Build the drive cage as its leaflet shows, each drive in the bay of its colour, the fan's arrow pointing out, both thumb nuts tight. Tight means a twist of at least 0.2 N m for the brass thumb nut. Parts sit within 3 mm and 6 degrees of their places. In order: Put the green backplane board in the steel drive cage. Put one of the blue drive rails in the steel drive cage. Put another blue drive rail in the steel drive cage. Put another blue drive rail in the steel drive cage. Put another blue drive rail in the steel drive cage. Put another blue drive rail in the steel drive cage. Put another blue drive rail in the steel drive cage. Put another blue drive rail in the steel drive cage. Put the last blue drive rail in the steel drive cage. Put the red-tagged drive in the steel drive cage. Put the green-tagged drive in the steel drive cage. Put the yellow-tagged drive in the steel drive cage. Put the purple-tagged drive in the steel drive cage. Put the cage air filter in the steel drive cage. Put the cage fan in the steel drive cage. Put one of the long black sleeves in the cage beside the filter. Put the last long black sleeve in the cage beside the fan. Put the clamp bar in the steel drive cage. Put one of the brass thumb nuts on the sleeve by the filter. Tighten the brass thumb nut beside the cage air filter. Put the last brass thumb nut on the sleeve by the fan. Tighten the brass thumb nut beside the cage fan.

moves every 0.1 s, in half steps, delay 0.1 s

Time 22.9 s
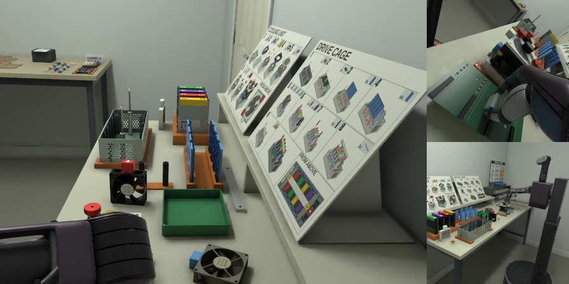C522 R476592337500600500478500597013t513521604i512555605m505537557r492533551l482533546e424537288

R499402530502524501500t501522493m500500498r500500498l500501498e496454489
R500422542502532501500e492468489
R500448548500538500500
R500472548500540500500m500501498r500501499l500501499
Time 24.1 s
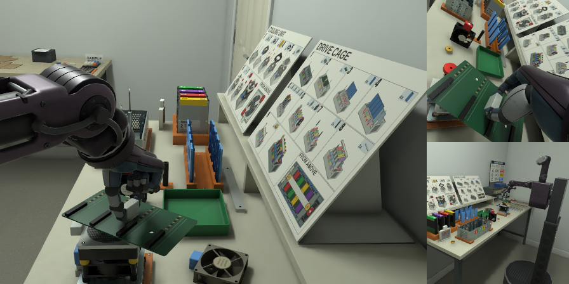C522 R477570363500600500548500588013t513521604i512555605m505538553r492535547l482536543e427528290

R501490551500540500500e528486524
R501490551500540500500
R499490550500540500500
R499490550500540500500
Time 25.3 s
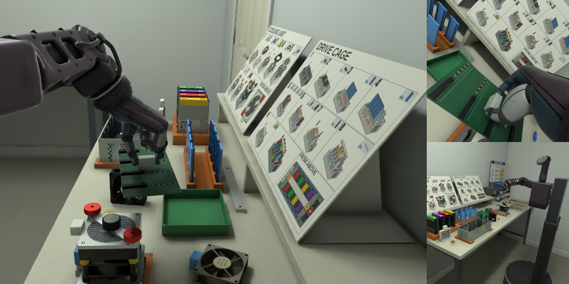C522 R478565392500600500598500522013t513521604i512555605m505538553r491536547l481536543e449515321

R501490551500540500500e512422592
R499490550500540500500e505428593
R500490547498538499500e498436590
R500490542498534499500e493448587
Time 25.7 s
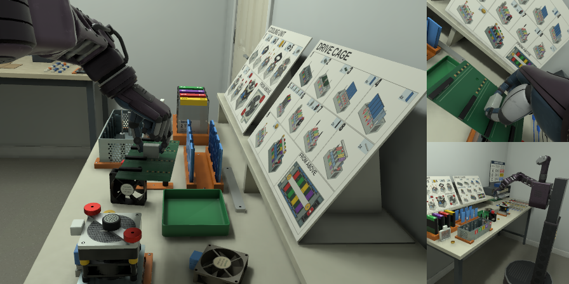C522 R478563403500600500600500491013t513521604i512555605m505538553r491536547l481536543e450501339

R499490535500528500500e490462568
R499494526501520498500e492476549
R498496514500512500500e495488529
R497498505500504500500
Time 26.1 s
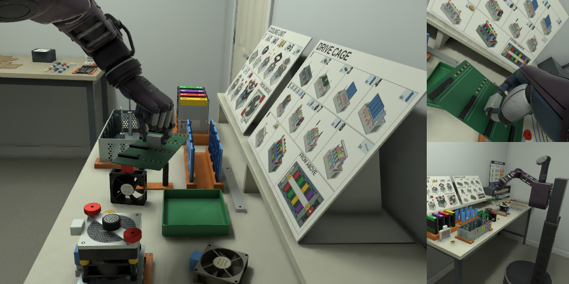C522 R479562408500600500597500476013t513521604i512555605m505538553r491536547l481536543e449495350

R497498501
hold
hold
B500503502
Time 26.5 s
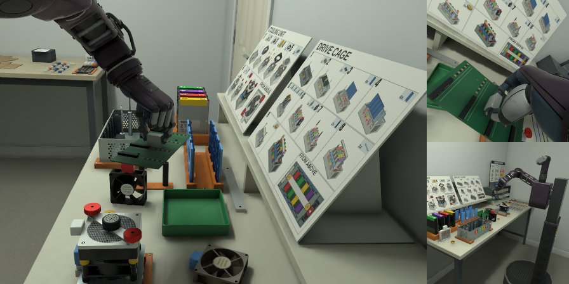C522 R479562408500600500597500476013t513521604i512555605m505538553r491536547l481536543e449495350

B499511508
B498523516
B498534524
B497545532
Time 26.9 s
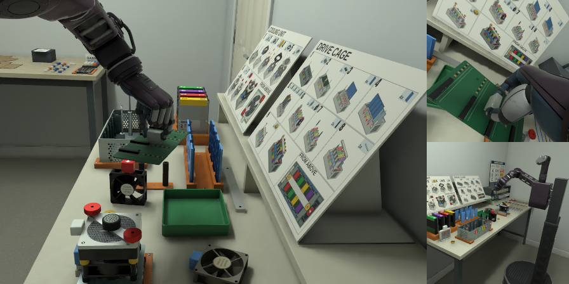C522 R477562418500600500598500479013t513521604i512555605m505538553r491536547l481536543e449495363

B495553538
B494559542
B494563545
B494564546
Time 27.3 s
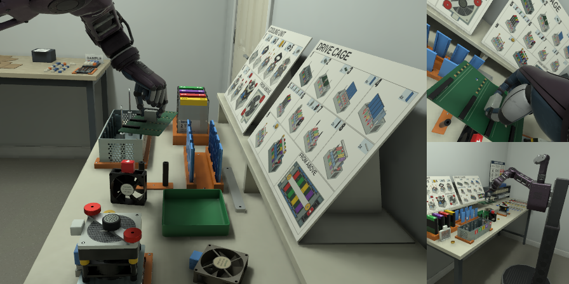C522 R467562456500600500600500491013t513521604i512555605m505538553r491536547l481536543e445495399

B494564546
B494560543
B495553538
B496546533
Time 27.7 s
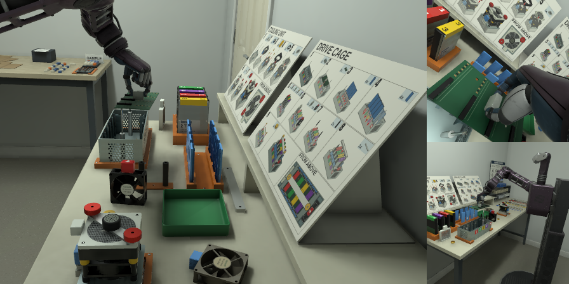C522 R450562498500600499600500504013t513521604i512555605m505538553r491536547l481536543e437495436

B497537526
B498525518
B499514510
hold
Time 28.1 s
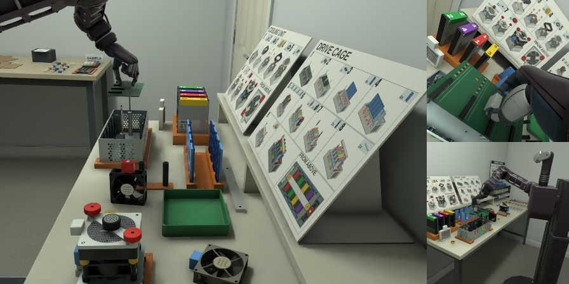C522 R439562519500600499599500512013t513521604i512555605m505538553r491536547l481536543e431495453

Rt501521493
hold
hold
hold
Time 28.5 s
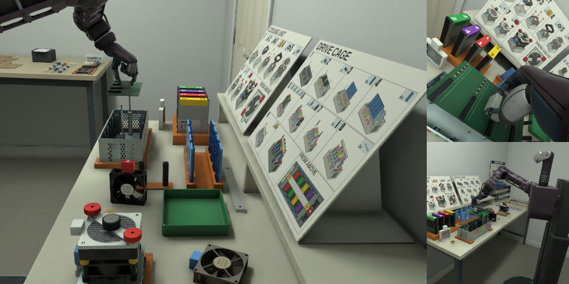C522 R439562518500600500599500512013t512521604i512555605m505538553r491536547l481536543e431495453

hold
hold
hold
R500514491502502501500e499496497
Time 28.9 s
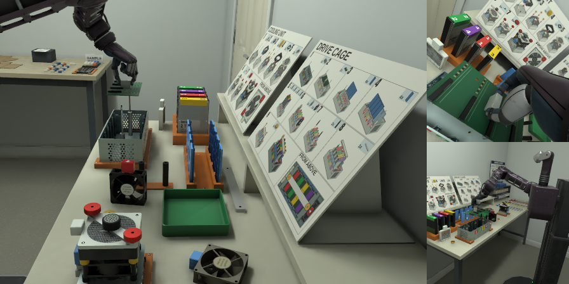C522 R439562518500600500599500512013t512521604i512555605m505538553r491536547l481536543e431495453

R501532483e501498494
R501552483502502501500e509520500
R500566491
R498580499
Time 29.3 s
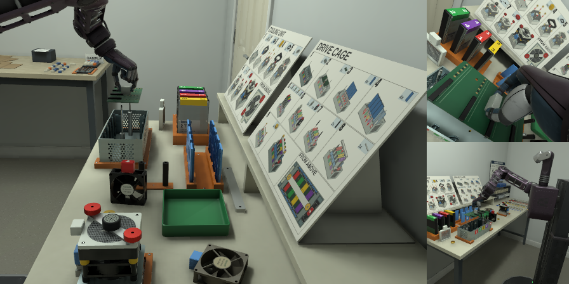C522 R439569515500600501599500511013t512521604i512555605m505538553r491536547l481536543e433498453

R497588501
R497590501
R497588501e503554521
R498586499
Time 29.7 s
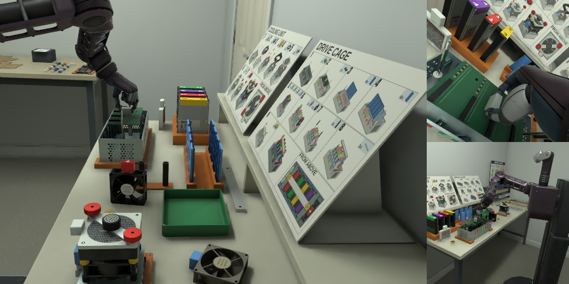C522 R439587515499600501599501511013t512521604i512555605m505538553r491536547l481536543e435510457

R498582499
R497568501
R497550501
R498526499
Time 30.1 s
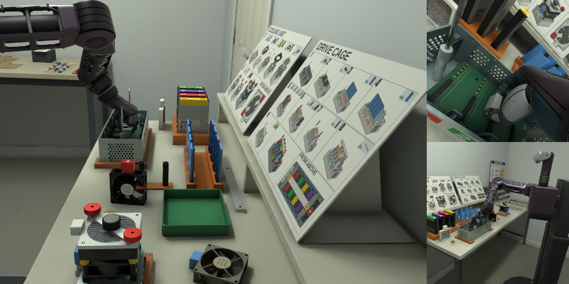C522 R440604515499600501599501510013t512521604i512555605m505538553r491536547l481536543e435521460

R496508498
R496500500
hold
hold
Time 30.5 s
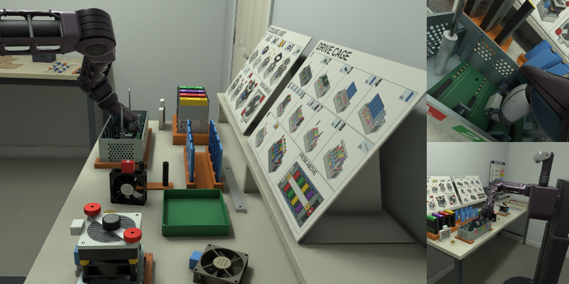C522 R439605515499600501599500511013t512521604i512555605m505538553r491536547l481536543e435522460

R497502501500502500500
R497508501
R497510501
R497510501
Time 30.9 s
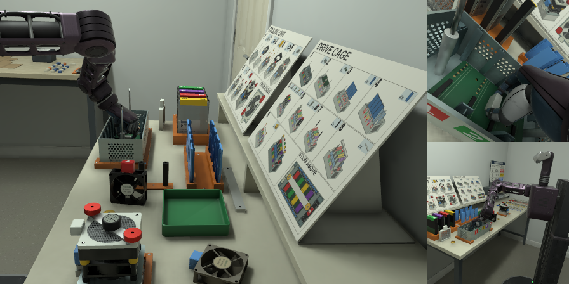C522 R439607515499600501600501510013t512521604i512555605m505538553r491536547l481536543e435523461

R497510501e497502507
R497510501t502517496i503484495
Rt500506499i501495499
Rt500499500i500501500
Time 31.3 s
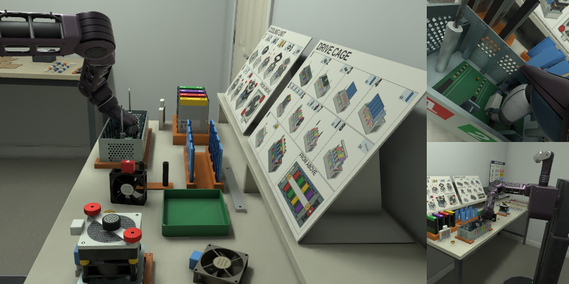C522 R439609516499600501600501510015t512520605i513556605m505538553r491536547l481536543e434524462

Rt500497500i500503500
Rt500495500i500505500
Rt500492500i500509500m500499504r500499503l500498502
Rt501495500i500507500m500500505l501497503
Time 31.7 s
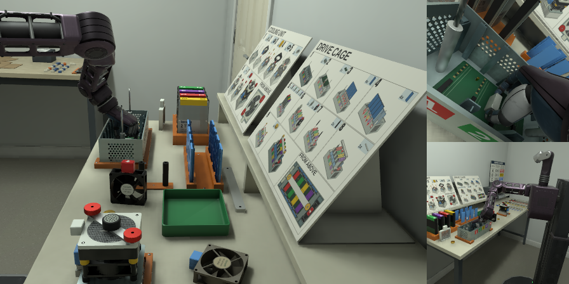C522 R439609515499600501600501510022t512515605i512562605m505537553r491535547l481535543e434524462

Rm500500505r500499506l500499503
Rt501500500m500500505r500499503l500500502
Rm500499504l500501503
Rm500499504r500500502
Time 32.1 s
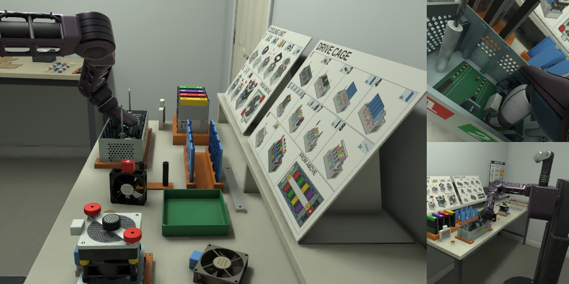C522 R439609515499600501600501510026t513513605i513566605m505537560r491534552l481534547e434524462

Rl500500501
Rm500500501l500500501
Rr500500502
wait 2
R497474501
R497448501
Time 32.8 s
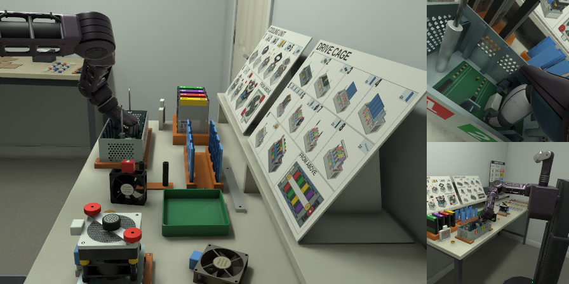C522 R439607516499600501600501510026t513513605i513566605m505536562r491534555l481534549e434523461

R498422499
R497414501e502440481
R497422501e498442486
R497440501e496454489
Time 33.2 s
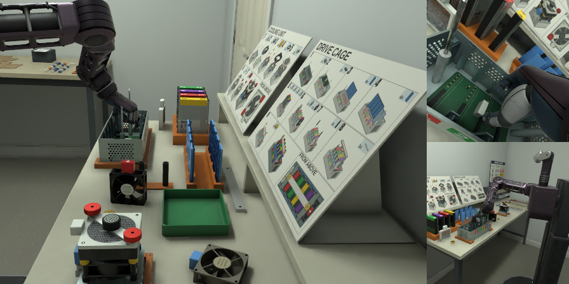C522 R439592515499600501600500510026t513513605i513566605m505536562r491534555l481534549e435512458

R497466501
hold
hold
hold
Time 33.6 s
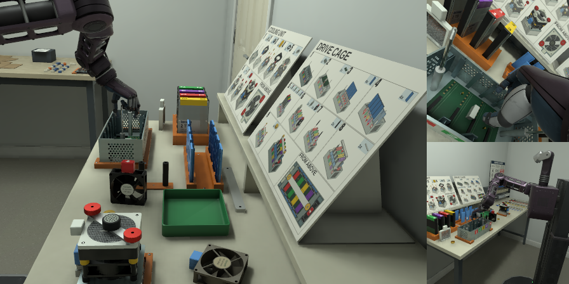C522 R439587515499600501600501510026t513513605i513566605m505536562r491534555l481534549e434509457

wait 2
Rt500498501i501503501m500500504
Rt500491501i503511501m499504519
Rt500483500i504515501m499524537
Rt500481498i505518498m500544536
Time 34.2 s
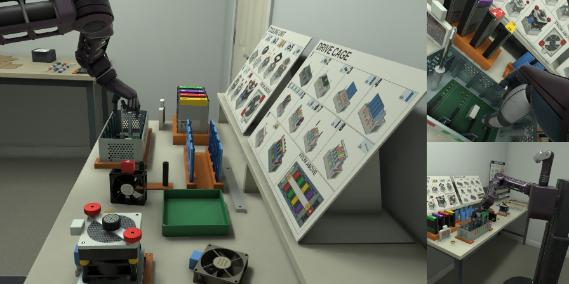C522 R439587515499600501600501510051t513500606i516580607m504548593r491534555l481534549e434509457

Rt500486498i503511498m501544522
Rt500492498i503506498m501531506
Rm501515500
hold
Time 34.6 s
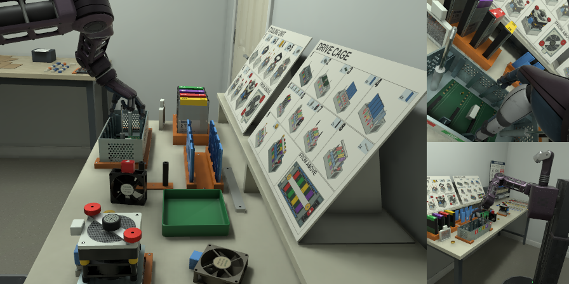C522 R439587515499600501600501510081t513490603i519586605m505588605r491534555l481534549e434509457

hold
hold
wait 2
R498478499e494474499
R503460499e488452497
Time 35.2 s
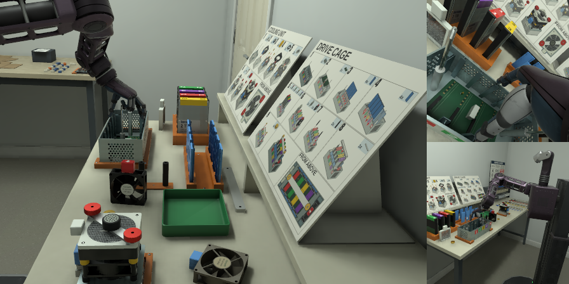C522 R439586515499600501600501510081t513489603i519586605m506589605r491534555l481534549e434507457

R519454498e493456488
R537464495t500510501i500496500m500494500l501499501e501476478
R564478490t500517501i500490500m500488500e510492469
R583490488t500515501m500488500l501499501e513504467
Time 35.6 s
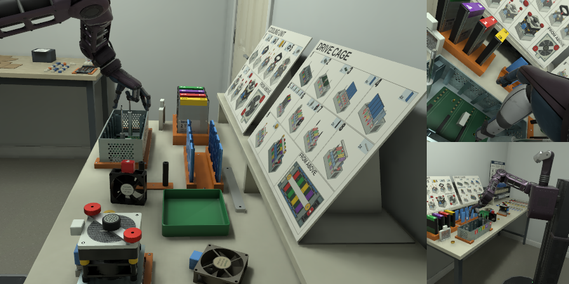C522 R449579514499600501600501510065t513502604i519578607m505581605r491534555l482533550e434501453

R597496486t500512500i501495498m500488500e515512467
R604496485499498502500t500513500i501493499m500488500e514516469
R607494484t500513500i500489500m500488500e514520475
R610494483t500512500i500487500m500488500e515532476
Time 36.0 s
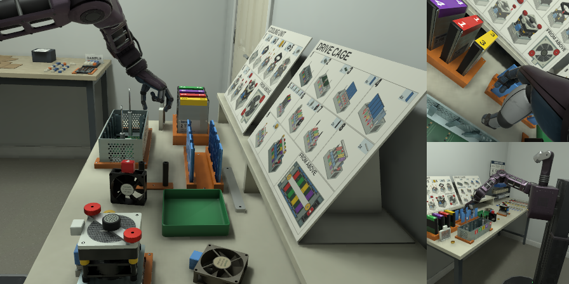C522 R467578511498600500599502510042t513515605i520570605m505568605r491534555l482533550e437504447

R610494483t500510500i500488500m500488500e517544483
R608496482500500500500t500503500i500489500m500492500
R607496484t500503500i500495500m500495500
R602496486t500500499i500499500m500499500
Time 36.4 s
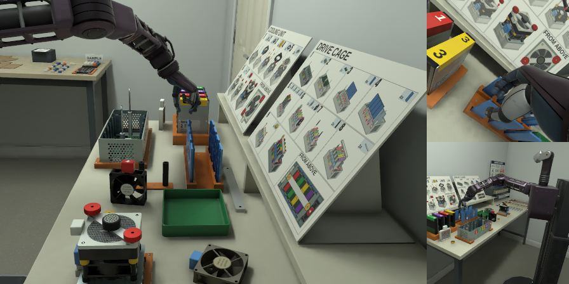C522 R490578507497600500599503511021t513522605i520556605m505556605r491534555l482533550e439513446

R587496488t500507498i500498499m500497499l500500499
R570498491498500499500t500502500i500498500m500498500l500500501
R546502495t500505499i499496499m500497499l500500499
R524508500t501511497i499493499m499494498r500500497l500500498
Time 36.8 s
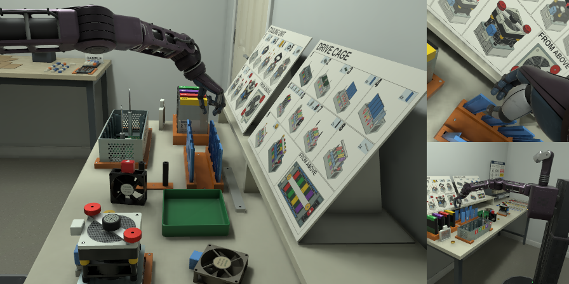C522 R505577505496600499599504511015t513526604i520554605m505554605r491534555l482533550e438521453

R508508502t500501500i500499500m500499500r500499500l501500500
Rt500495502i501502501m500502501r500500501l500500501
hold
R497498501
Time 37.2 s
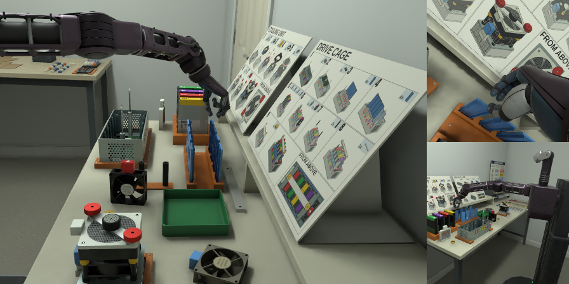C522 R507579505497600499599503511015t513526604i520553605m505553605r491534555l482533550e437523455

hold
Rt500499500
R496506503
R496520503500498500500
R496530503
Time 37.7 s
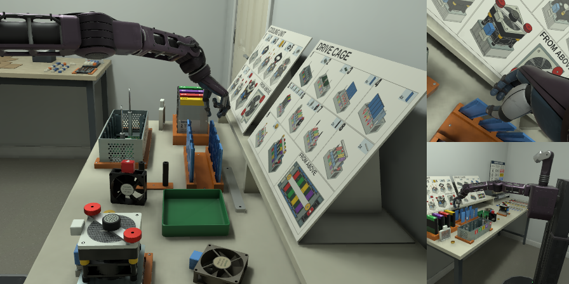C522 R506580505497600499599503511017t513525605i520554605m505554605r491534556l482533550e437524455

R497534501
R497530501t500506500i500495500m500495500
R497520501
R497512501t500506500i500494500m500495500
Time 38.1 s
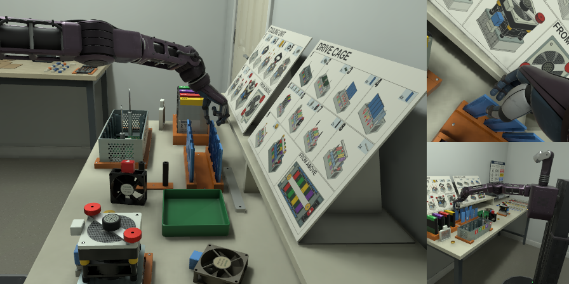C522 R507586505497600499599503511012t513527605i520552606m505552605r491534556l482533550e436528456

Rt500505500i500494500m500495500
Rt500505500i500494500m500495500
Rt500505500i499494500m500495500
Rt500503499i499497499m500499500
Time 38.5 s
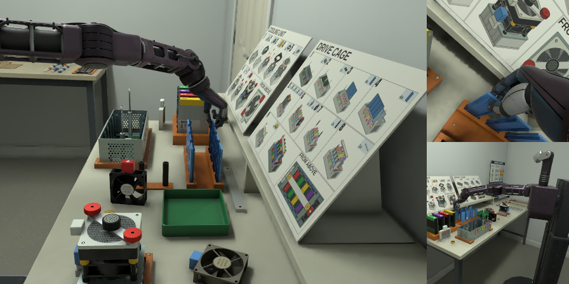C522 R507587505497600499599503511002t513532605i521546606m505546606r491534556l482533550e436529457

R497494501t501508497i499496498m500498498r500500499l501500499
R497476501t501511496i499497498m500498498r500500497l501500498
R497448501i499499499
R496416500t501510497i499499499l500500498
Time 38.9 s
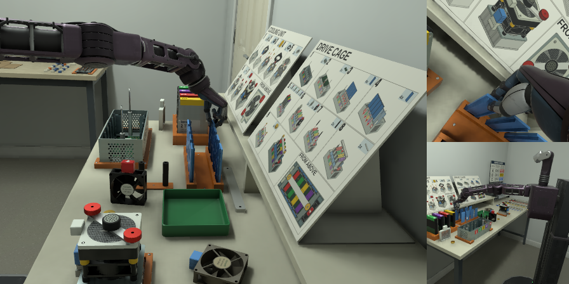C522 R507584506497600499599503512000t512531605i520543606m505545605r492534554l482533549e437526456

R494398499i500498499r500500498l500500498e503440488
R488394503e497432492
R477400511
R454422523500500500500t502509497i499499499m499496499r500500498l501501498
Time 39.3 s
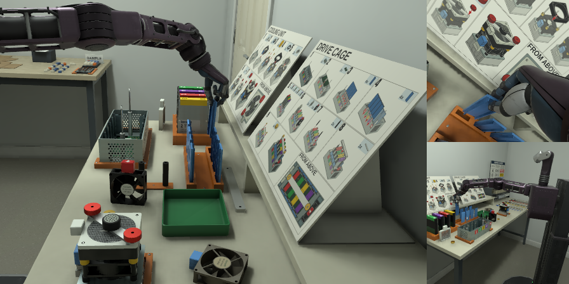C522 R505565506497600499599503511000t512532605i520543606m506546605r492534552l482533546e437513453

R431448534501500498500
R412472543
R399488550502500496500i500499499m500497498r500501498l500501499
R393498554500500496500
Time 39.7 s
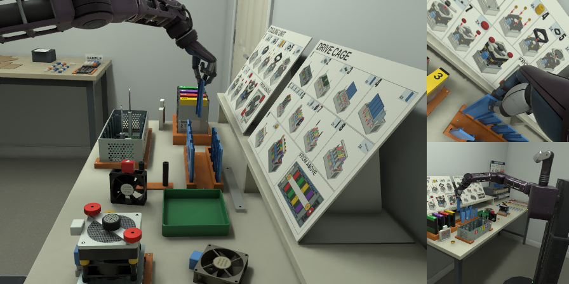C522 R489556514499600500599501511000t512531605i519543606m505545605r492534550l482534544e436504450

R392502556e479468526
R392502556499500497500
R393500554499502497500
R399500552
